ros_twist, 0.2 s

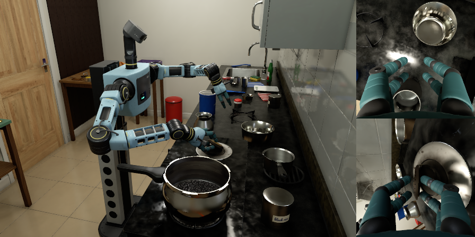R 520 -209 153, 62 61 -50, -36 -35 -86, 17, tips 18 -16 130, 19 17 130, -19 16 130, -19 -16 131. L 549 201 204, 42 11 -90, 28 -96 1, 30, tips 19 23 131, 19 -23 131, -19 -23 131, -19 23 131. Base. Camera 650 -1324 735, -23 89 -38, 97 25 -1

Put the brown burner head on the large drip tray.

right_twist: {linear: {x: -0.017, y: -0.017, z: -0.013}, angular: {x: -0.07, y: 0.07, z: 0.00}}
right_gripper: {position: 0.016}
right_thumb: {thumb_x: 0.000, thumb_y: 0.000, thumb_z: 0.000}
right_index: {index_x: 0.000, index_y: 0.000, index_z: 0.000}
right_middle: {middle_x: 0.000, middle_y: 0.000, middle_z: 0.000}
right_ring: {ring_x: 0.000, ring_y: 0.000, ring_z: 0.000}
left_twist: {linear: {x: 0.008, y: 0.229, z: -0.011}, angular: {x: -0.03, y: 0.05, z: 0.52}}
left_gripper: {position: 0.030}
left_thumb: {thumb_x: 0.000, thumb_y: 0.000, thumb_z: 0.000}
left_index: {index_x: 0.000, index_y: 0.000, index_z: 0.000}
left_middle: {middle_x: 0.000, middle_y: 0.000, middle_z: 0.000}
left_ring: {ring_x: 0.000, ring_y: 0.000, ring_z: 0.000}
cmd_vel: {linear: {x: 0.000, y: 0.000}, angular: {z: 0.00}}
